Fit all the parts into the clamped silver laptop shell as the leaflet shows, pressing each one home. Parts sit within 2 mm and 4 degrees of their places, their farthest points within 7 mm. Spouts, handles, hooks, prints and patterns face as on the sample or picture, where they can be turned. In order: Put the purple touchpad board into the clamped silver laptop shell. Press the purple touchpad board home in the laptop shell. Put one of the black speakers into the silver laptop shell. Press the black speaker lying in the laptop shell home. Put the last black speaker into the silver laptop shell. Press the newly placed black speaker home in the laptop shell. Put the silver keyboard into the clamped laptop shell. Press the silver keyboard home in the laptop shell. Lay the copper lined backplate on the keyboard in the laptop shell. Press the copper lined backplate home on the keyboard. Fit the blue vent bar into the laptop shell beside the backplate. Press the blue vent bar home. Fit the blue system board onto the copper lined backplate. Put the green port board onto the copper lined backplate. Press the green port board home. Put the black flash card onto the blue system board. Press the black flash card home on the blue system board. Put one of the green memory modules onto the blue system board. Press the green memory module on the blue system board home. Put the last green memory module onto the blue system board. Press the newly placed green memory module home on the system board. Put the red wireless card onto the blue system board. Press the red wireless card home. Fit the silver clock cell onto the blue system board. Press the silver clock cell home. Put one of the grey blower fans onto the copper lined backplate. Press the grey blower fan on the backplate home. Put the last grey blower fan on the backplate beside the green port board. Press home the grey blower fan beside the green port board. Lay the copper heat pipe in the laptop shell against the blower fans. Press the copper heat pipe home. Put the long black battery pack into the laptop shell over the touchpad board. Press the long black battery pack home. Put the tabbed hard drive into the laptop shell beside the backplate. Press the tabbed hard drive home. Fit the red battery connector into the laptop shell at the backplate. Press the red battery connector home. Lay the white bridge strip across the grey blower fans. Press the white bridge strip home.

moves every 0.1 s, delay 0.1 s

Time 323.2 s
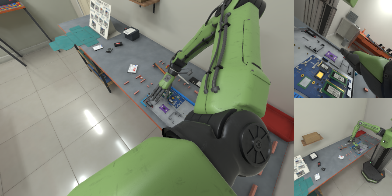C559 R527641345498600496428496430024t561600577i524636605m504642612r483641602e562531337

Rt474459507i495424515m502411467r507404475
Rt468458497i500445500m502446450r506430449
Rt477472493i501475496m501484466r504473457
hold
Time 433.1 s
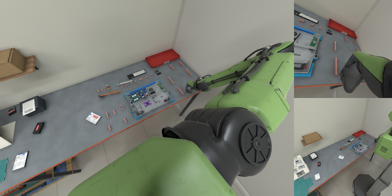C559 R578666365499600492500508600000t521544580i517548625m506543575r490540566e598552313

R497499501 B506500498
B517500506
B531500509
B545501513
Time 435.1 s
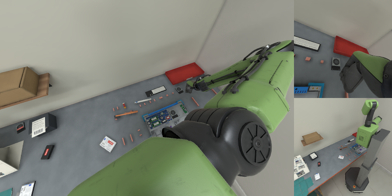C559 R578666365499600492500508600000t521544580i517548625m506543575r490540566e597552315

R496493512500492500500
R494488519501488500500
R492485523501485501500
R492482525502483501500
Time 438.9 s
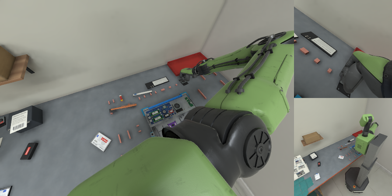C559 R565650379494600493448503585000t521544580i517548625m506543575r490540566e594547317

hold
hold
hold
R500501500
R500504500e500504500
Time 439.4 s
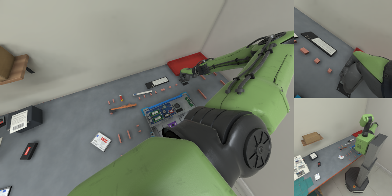C559 R565650379494600493448503585000t521544580i517548625m506543575r490540566e594547317

R500508500e500509500
R500510500e500510500
hold
hold
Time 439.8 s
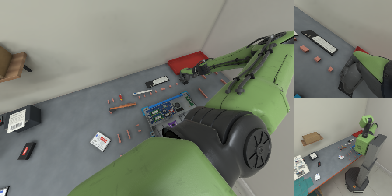C559 R565650379494600493448503585000t521544580i517548625m506543575r490540566e594547317

hold
hold
hold
R501500501
R503500501
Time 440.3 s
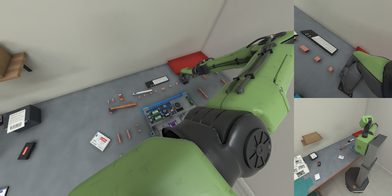C559 R565650379494600493448503585000t521544580i517548625m506543575r490540566e594547318

R504500502500501499500
R504500502
hold
hold
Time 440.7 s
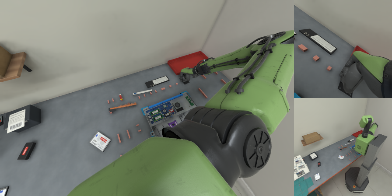C559 R566650380494600493448503586000t521544580i517548625m506543575r490540566e594547318

R500500500
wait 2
R500495500e501496499
R500488500e501489499
R500483500e501483499
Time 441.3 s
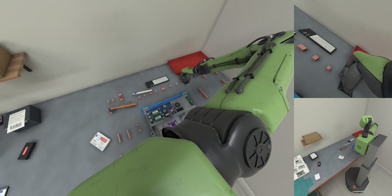C559 R567650380494600493448503586000t521544580i517548625m506543575r490540566e594546318

R499484499e501485499
R499491499e501491499
hold
hold
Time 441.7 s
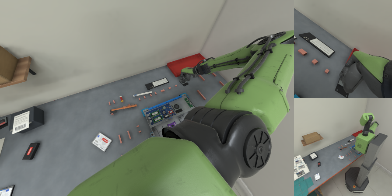C559 R567650380494600493448503586000t521544580i517548625m506543575r490540566e594547318

hold
hold
R503498506500502497500
R506498513499503493500
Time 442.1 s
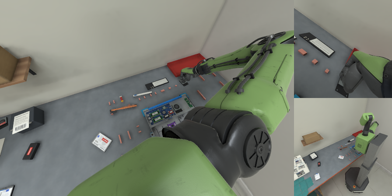C559 R567650380494600493449503586000t521544580i517548625m506543575r490540566e594547318

R507497521499505489500
R504497527500506487500
R500497526501505488500
R497499520501504491500
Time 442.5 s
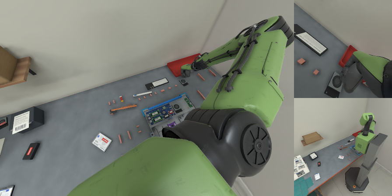C559 R570649389509599492456511589000t521544580i517548625m506543575r490540566e585542326

R498500510
hold
hold
R500499500
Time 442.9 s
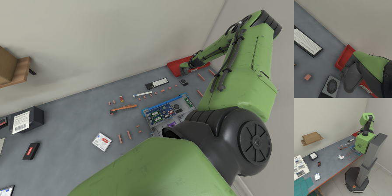C559 R569649393514599493459513590000t521544580i517548625m506543575r490540566e577541331

R499500500
R499504500e500504500
R500511500e500511500
R500514500e500514500
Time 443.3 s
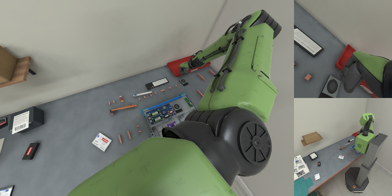C559 R569649393515599493459513590000t521544580i517548625m506543575r490540566e578541331

R500510501e500511500
R500504500
hold
hold
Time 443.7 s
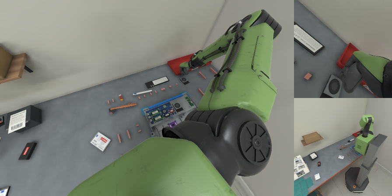C559 R569649393514599493459513590000t521544580i517548625m506543575r490540566e578541331

R500501499
R500506500e500505500
R499509500e500509500
R500508501e500508500
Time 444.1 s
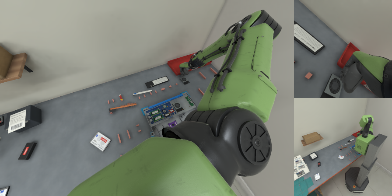C559 R569649393515599493459513590000t521544580i517548625m506543575r490540566e578541331

Re500503500
R500500500
R499499499
hold
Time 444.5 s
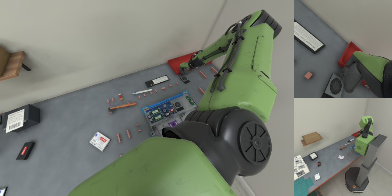C559 R569649393514599493459513590000t521544580i517548625m506543575r490540566e578541331

hold
R500500499
R501500498
R502499497500499501500
R502499496
R502500495500499501500
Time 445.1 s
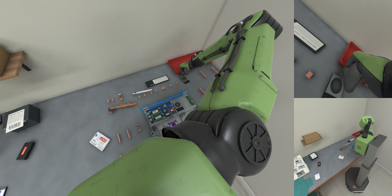C559 R570649392514599493458512590000t521544580i517548625m506543575r490540566e579541330

R502500495500499502500
R502499495
R501499496
R501500498500500501500
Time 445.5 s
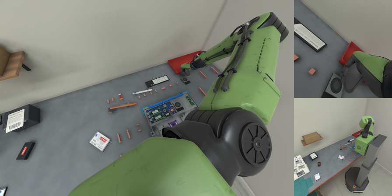C559 R570649391512599493457511590000t521544580i517548625m506543575r490540566e582541328

hold
hold
Ri500498500
hold
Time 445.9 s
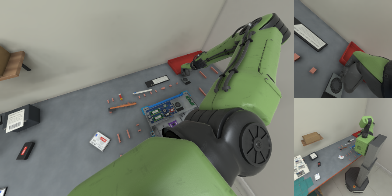C559 R570649390511599493457511590000t521544580i517548625m506543575r490540566e582542328

R500497500i500499500e501497500
R500490500i500501500e501490500
R500481499e501482499
R499476499e501477499
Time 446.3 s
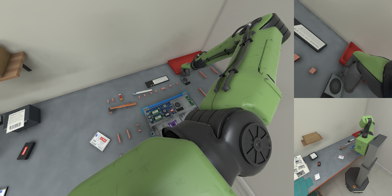C559 R570649390511599493457511590000t521544580i517547624m506543575r490540566e582540328

R499477499i500499500e500477500
R499483499e500483500
R500492500i500499500
Ri500501500
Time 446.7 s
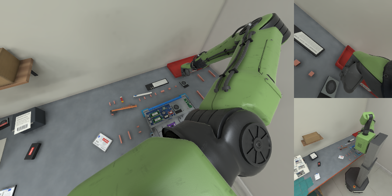C559 R570649390511599493457511590000t521544580i517547624m506543575r490540566e583541328

hold
hold
Ri500502501
hold
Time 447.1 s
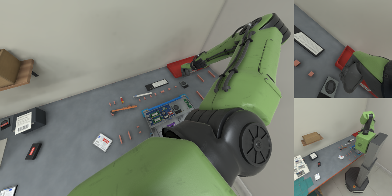C559 R570649390511599493457511590000t521544580i518546624m506543575r490540566e582542328

Rt499502507i498512503
Rt498491531i497530505
Rt495465543i497544502
Rt495447534i499544499
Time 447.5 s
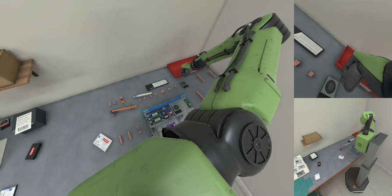C559 R570649390511599493457511590007t519536610i515572629m506543575r490540566e582542328

Rt496455514i500534495
Rt498473499
hold
Rt500495499
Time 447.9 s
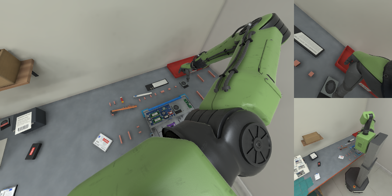C559 R570649390511599493457511590069t515490623i515605624m506543575r490540566e582542328

hold
hold
R503501495501499501500t500512502i500494502
R506502490501498503500t500516501i500489502
R508504485502497505500t500515499i500488501
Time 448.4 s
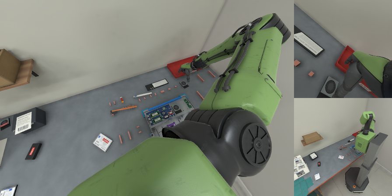C559 R571649389510599494456510589064t515494624i515602625m506543575r490540566e586543325

R508506483503497506500t500510494i500489498
R505506484503497505500t500510487i500490491
R501505488502497504500t500509486i500488484
R499503493t501510497i501490497m500500498r500500499
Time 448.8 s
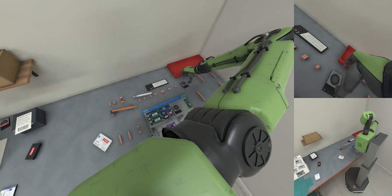C559 R573651383503600498452503588038t515511616i515585620m506543575r490540566e594548318

R500501497500500501500t500499500i500500497m500500499r501500500
Rt498500497i500500495
Rt500498495m500500501
Ri500499495
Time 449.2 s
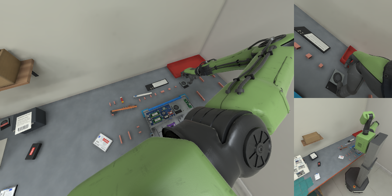C559 R573652382501600498451502587032t515514611i515580612m506543574r491540566e595548317

Rt501500498r499500500
hold
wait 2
R499502500
R499508500e500508500
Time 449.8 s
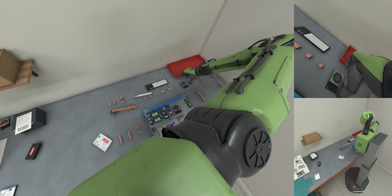C559 R573652382501600498451503587032t516515608i516579609m506544574r490540566e595548317

R500516500e500516500
R500520500e500520500
R500517500e500517500
hold
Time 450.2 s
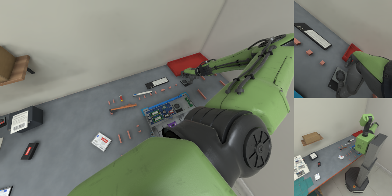C559 R573652382501600498451503587032t516515608i516579609m506544574r490540566e595548317

hold
hold
hold
hold
R500501500
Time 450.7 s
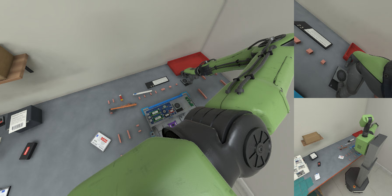C559 R573652382501600498451503587032t516515608i516579609m506544574r490540566e595548317

R500505500e500505500
R500510500e500511500
R500514500e500514500
R500511501e500511500
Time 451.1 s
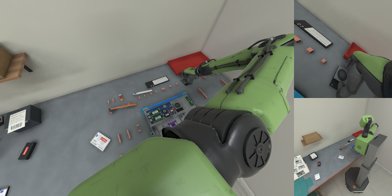C559 R573652382501600498451503587032t516515608i516579609m506544574r490540566e595549317

hold
hold
hold
R500501499t501505499i501495499
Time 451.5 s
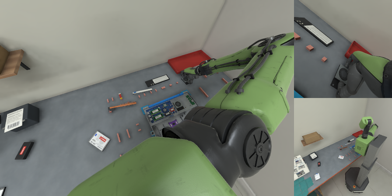C559 R573652383501600498451503587032t516515608i516579609m506544574r490540566e595548317

hold
Rt501504499i500500499
Rt500501500i500499500m500500499r500500499
Rt500504500i500496499m500500497r500500497
hold
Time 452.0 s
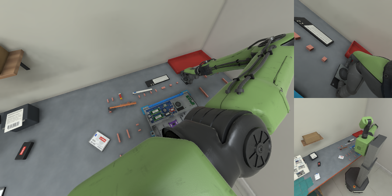C559 R573652382501600498451503587029t516517607i516578608m506544574r490540566e595548317

Rt500505499i501493498m500500497r500500497
Rt500506498m500500497r500500497
Rm500500497
Rm500500497r500500497
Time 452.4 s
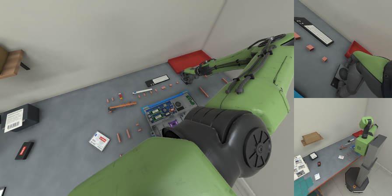C559 R573652382501600498451503587028t516517607i516577608m506544570r490540562e595548317

hold
R500497500t500504499m500500497r500501497
R500491500e501491499
R500482500m500500497r500501498e500483500
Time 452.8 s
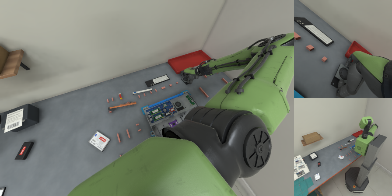C559 R573652382501600498451503587028t516518607i516578608m506544566r490541558e595547317

R500475499e500478500
R500472499t500505499m500501498r500501498e500476500
R500473499e500476500
R500478499e500477500
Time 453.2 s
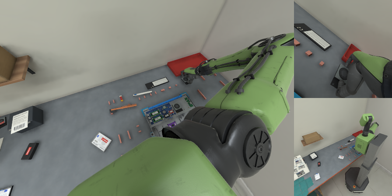C559 R573652383501600498451502587028t516518607i516578607m506544564r490542557e595548317

R500487498e500486500
hold
R500500500
hold
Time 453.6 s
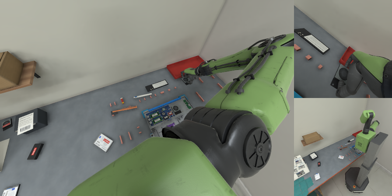C559 R573652382501600498451503587029t516517607i516577607m506545563r490542556e595548317

hold
hold
R499498500
R499495500e500496500
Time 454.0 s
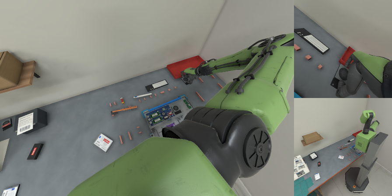C559 R573652382501600498451503587029t516517607i516577607m506545563r490542556e595548317

R500494500e500494500
hold
R500499499
hold
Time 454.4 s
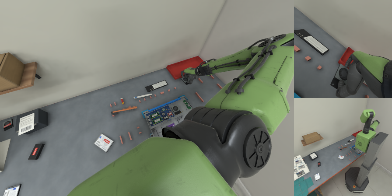C559 R573652382501600498451503587029t516517607i516577607m506545563r490542556e595548317

hold
hold
B496500500
B485500500
B469500500
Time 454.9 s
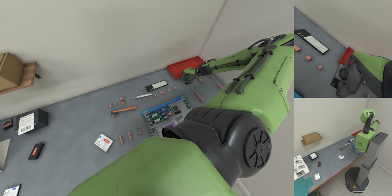C559 R574652382501600497451503587029t516517607i516577607m506545563r490542556e596548316

B454500499
B445500499
B441500499
B442500500
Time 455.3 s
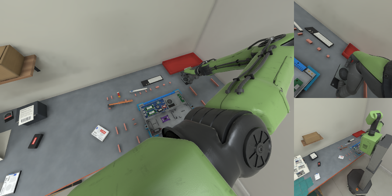C559 R573652382501600498451503587029t516517607i516577607m506545563r490542556e593548320

B449500500
B461500500
B477500500
hold
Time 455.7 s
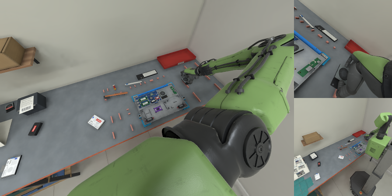C559 R573652383501600498451502587029t516517607i516577607m506545563r490542556e594548318

hold
hold
hold
hold
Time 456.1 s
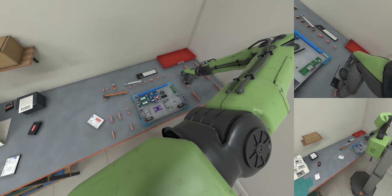C559 R573652382501600498451503587029t516517607i516577607m506545563r490542556e596548316

R491500497500501500500
R479501495499501500500
R467502491498502500500
R461502487498503500500
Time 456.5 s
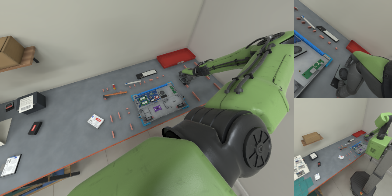C559 R568652381501600497452503588029t516517607i516577607m506545563r490542556e594547318

R459501482499503500500
R460501479499503500500
R461500477498503500500
R464499476498503500500
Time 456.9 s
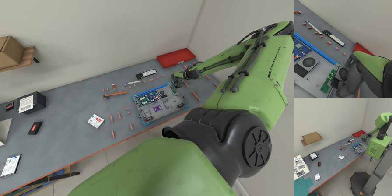C559 R550653372501600494457506590029t516517607i516577607m506545563r490542556e587542324

R470498478499503500500
R479498482499502501500
R489499489
R496500496
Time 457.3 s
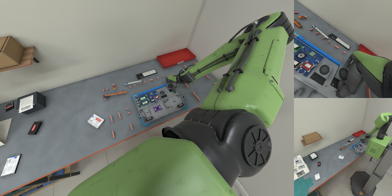C559 R541652365501600493459507591029t516517607i516577607m506545563r490542556e584540327

hold
R500500501500500500500
hold
hold
R500502500e499502501
